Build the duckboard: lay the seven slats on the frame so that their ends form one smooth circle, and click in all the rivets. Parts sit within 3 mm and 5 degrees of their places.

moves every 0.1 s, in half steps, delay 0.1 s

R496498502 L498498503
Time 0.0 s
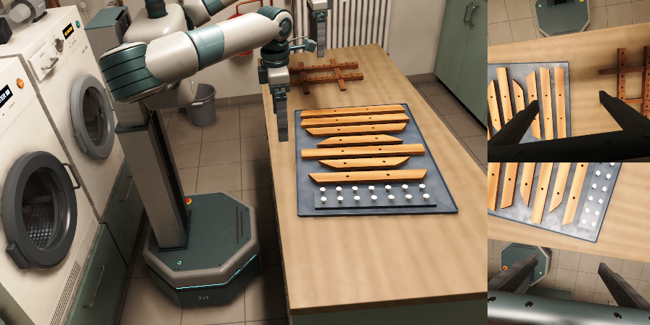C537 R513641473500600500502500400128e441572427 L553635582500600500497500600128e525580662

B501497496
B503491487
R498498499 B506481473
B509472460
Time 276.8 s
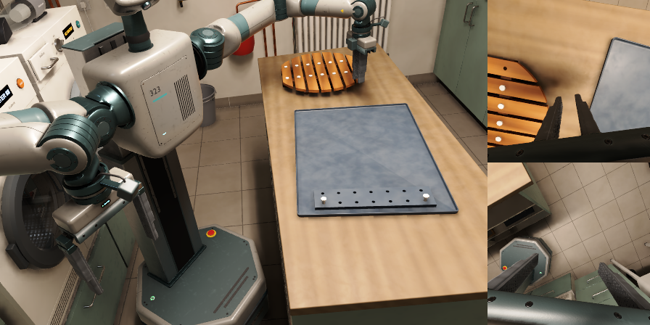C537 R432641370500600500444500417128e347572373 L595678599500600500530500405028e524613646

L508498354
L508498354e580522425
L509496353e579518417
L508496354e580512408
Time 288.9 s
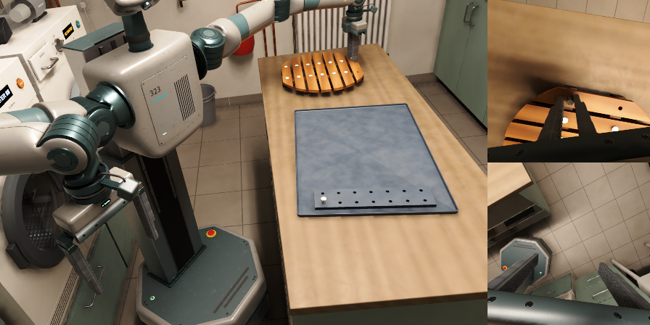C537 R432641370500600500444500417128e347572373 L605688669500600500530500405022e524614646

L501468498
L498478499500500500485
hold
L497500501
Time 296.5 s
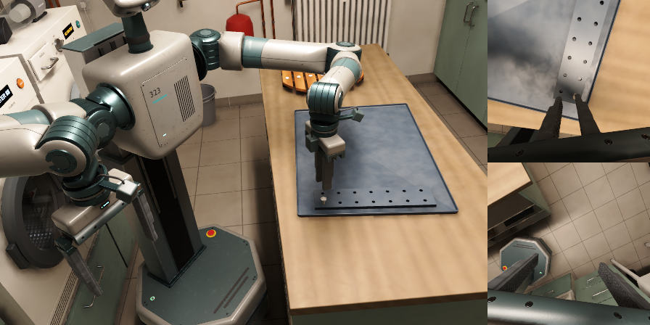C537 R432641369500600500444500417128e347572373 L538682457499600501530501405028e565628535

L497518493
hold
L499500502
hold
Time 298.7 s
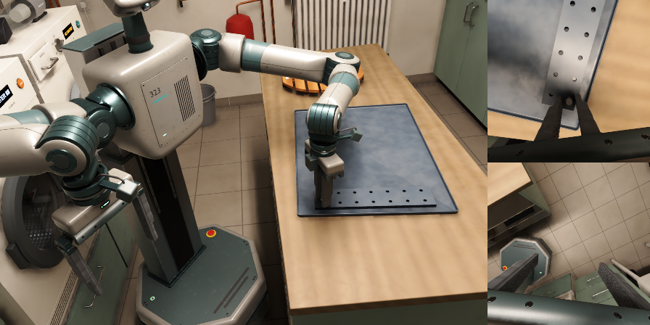C537 R432641369500600500444500417128e347572373 L537693453500600500530500405028e563634533

hold
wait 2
L499496502
L499480502
L500460507
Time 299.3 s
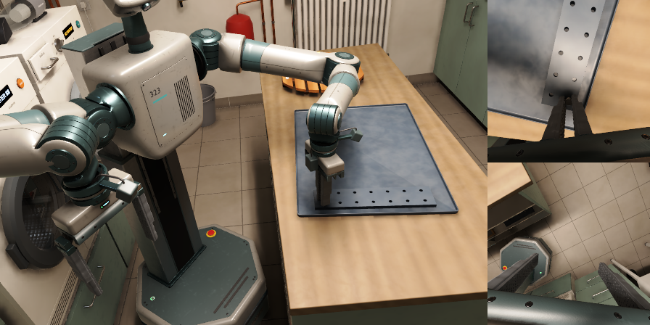C537 R432641369500600500444500417128e347572373 L537693453500600500530500405014e563634533

L506434525
L516420550
L528428583
L537446612
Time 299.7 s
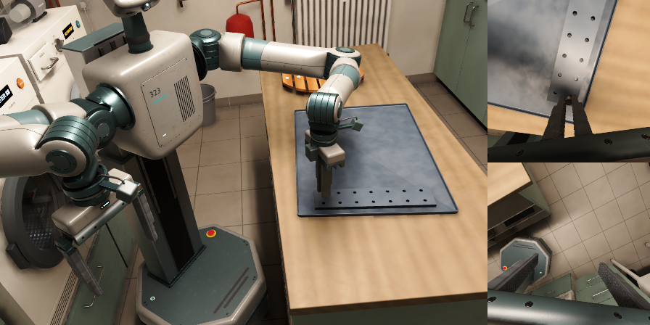C537 R432641369500600500444500417128e347572373 L538685456500600500530500405014e565630536

L542470630
L545486636e508488639
L547496637e500490644
L547498637
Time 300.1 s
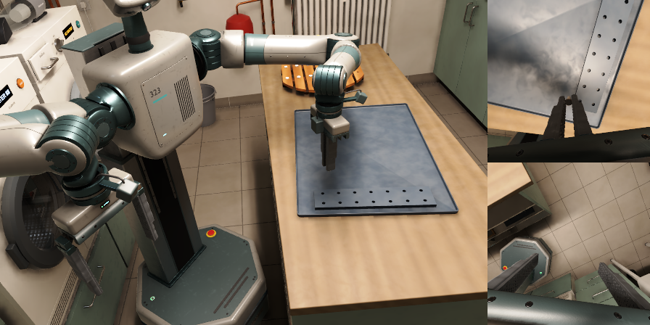C537 R432641369500600500444500417128e347572373 L545678475500600499530499405014e567626556

L546500639
L546498639
L546500639
L547498637
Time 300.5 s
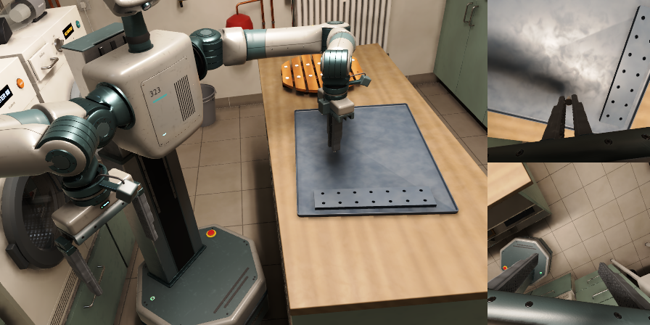C537 R432641369500600500444500417128e347572373 L553678497500600500530500405014e566625580

L547500637
L547500637
L546500639
L546498639
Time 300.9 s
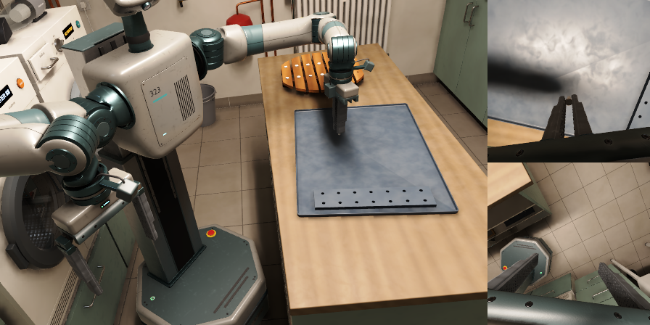C537 R432641369500600500444500417128e347572373 L561678519499600500530500405014e558623604

L544498638e428474616
L545498636
L547498637
L547500637
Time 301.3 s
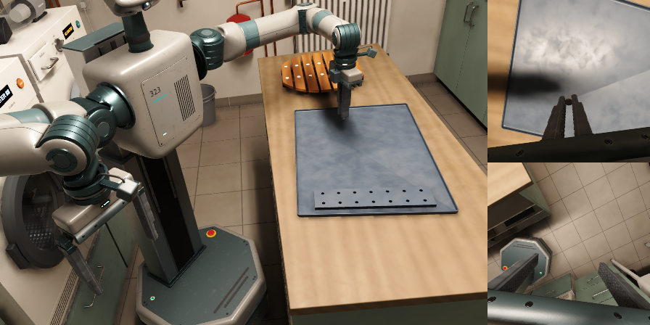C537 R432641369500600500444500417128e347572373 L569678542499600500530500405014e546620624

L547500637
L545500636
L545498636
L545498636
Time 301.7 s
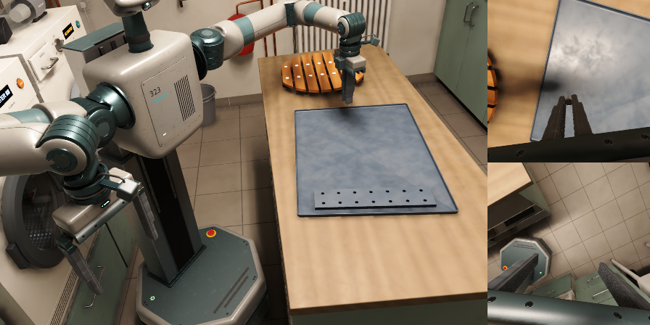C537 R432641370500600500444500417128e347572373 L577679564499600500530500405014e534616637

L547498637
L547498637
L545500636
L545498636
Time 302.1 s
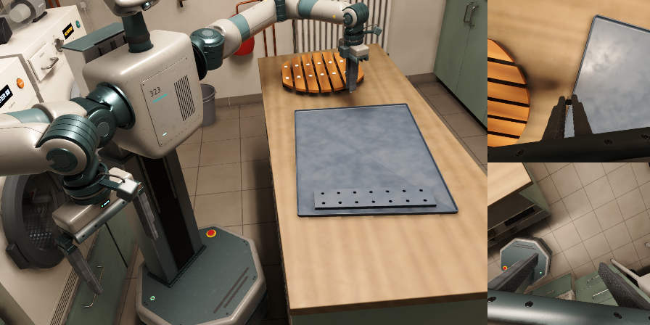C537 R432641370500600500444500417128e347572373 L585679587499600500530500405014e524613646

L545498636
L545498636
L545500636
L545502636
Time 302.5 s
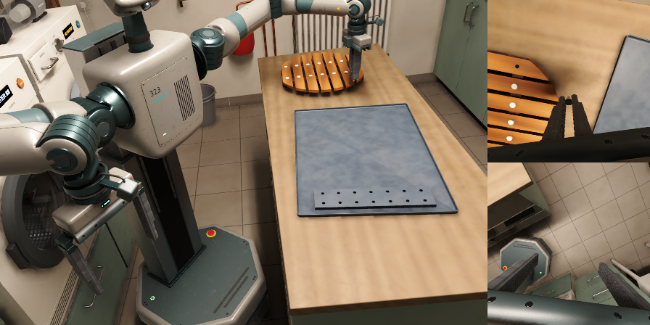C537 R432641370500600500444500417128e347572373 L593679609499600499530500405014e519611649

L544506633501500498500
L541512624
L533518598
L523522569
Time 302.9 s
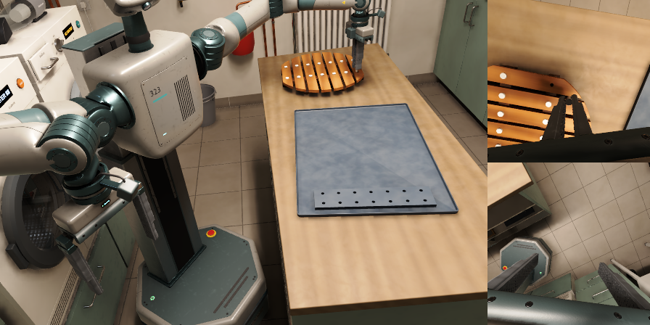C537 R432641370500600500444500417128e347572373 L601680631499600499530499405014e519611649

L513516536
L505508515
hold
hold
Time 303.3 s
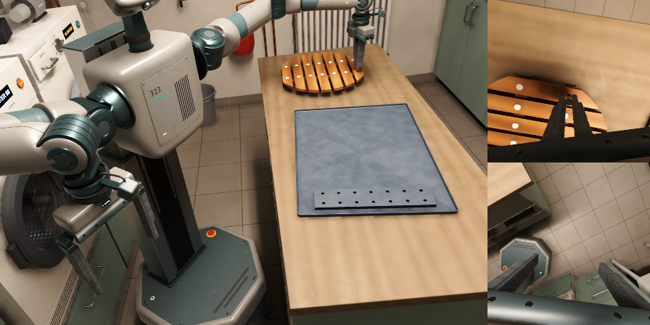C537 R432641370500600500444500417128e347572373 L604683640499600499530500405014e520611648

hold
hold
hold
L496496495
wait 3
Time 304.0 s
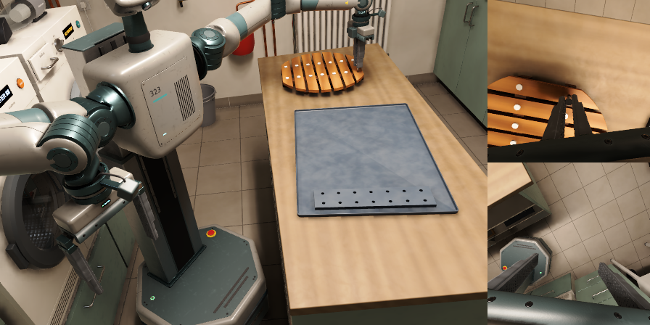C537 R432641370500600500444500417128e347572373 L604683640500600500530500405014e520611648

L498502499
L497508501501500498500
L497512501
L496516500
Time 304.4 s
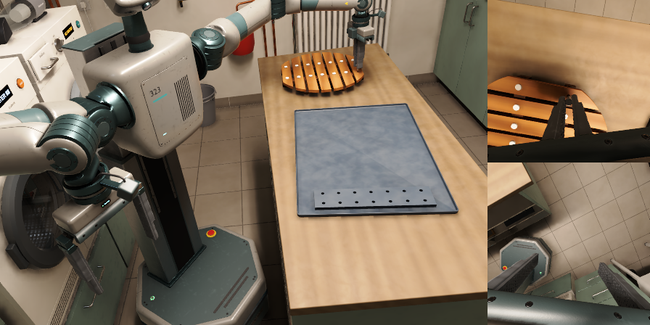C537 R432641370500600500444500417128e347572373 L604684640500600500530500405014e520611648

L496516500
L498518499
L498512499
hold
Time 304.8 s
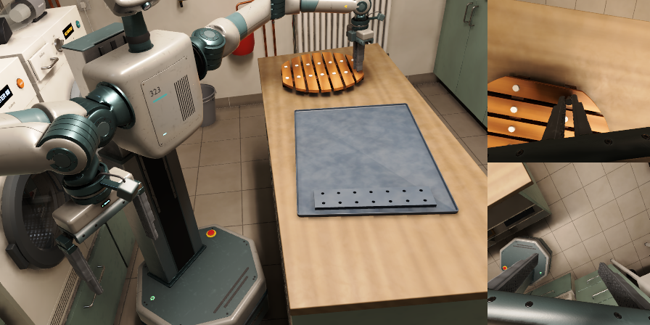C537 R432641370500600500444500417128e347572373 L604687640500600500530500405014e520611649

hold
hold
L497498501500500500510
L498496499500500500508
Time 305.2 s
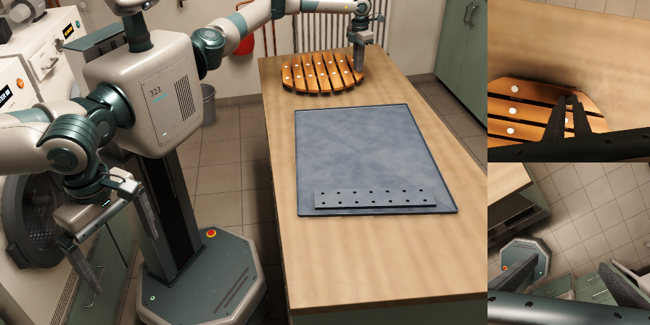C537 R432641370500600500444500417128e347572373 L604688640500600500530500405014e520612648

L498484499
L499470497
L498470499498500499500
L498478499498500499485
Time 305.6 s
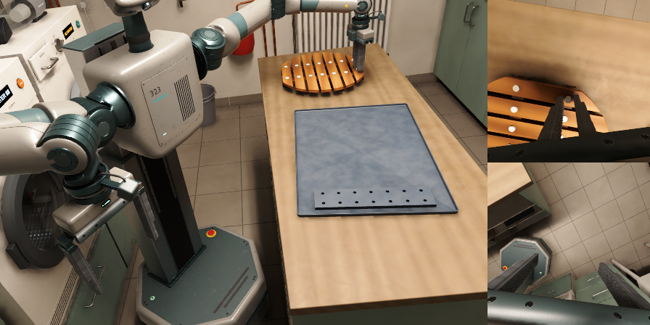C537 R432641370500600500444500417128e347572373 L605685640500600500530500405022e520611648

L497492501
L497500501
L497510501
L497520501
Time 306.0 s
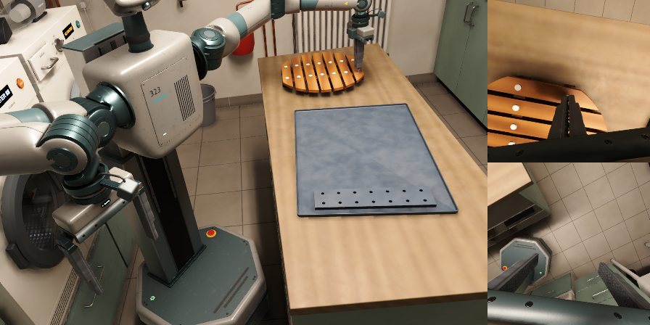C537 R432641370500600500444500417128e347572373 L605684640500600500530499405003e520611649

L498530499
L498534499
L497530501
hold
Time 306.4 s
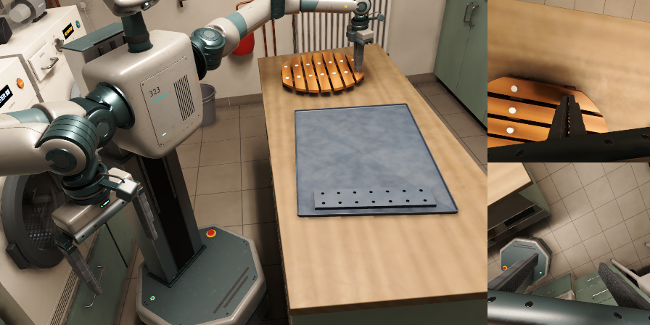C537 R432641369500600500444500417128e347572373 L604687640501600499530499405003e520611648

hold
L499516502
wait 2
L499506502
L499498502
L499494502
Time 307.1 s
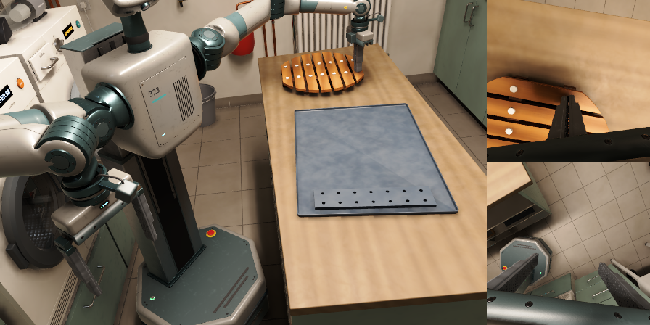C537 R432641369500600500444500417128e347572373 L604688640501600500530499405003e520611648

L499494502500500500519
hold
L497496501
L498502499
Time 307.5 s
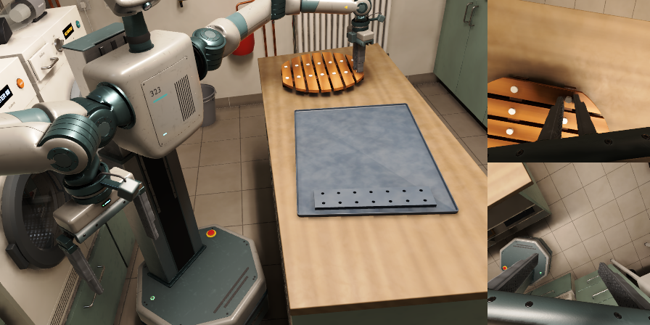C537 R432640370500600500444500417128e347572373 L605688640500600500530499405022e520611648

L498508499
L498508499
L497504501500500500478
L497498501
